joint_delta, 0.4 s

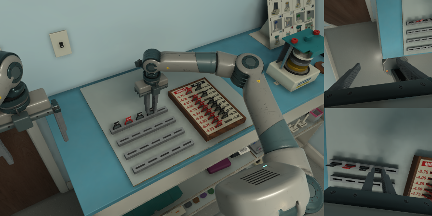R joints 105 25 -101 83 -76 87 -123, 678 -126 63, 0 0 -100, -1 -100 0, 23. L joints 151 45 -122 97 -49 101 -136, 501 319 328, 0 0 -100, 0 -100 0, 128. Torso joints 617. Base. Camera 21 271 917, 55 -38 -74, -52 -85 5

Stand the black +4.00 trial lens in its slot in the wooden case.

R534529516491521544468477 B500500500
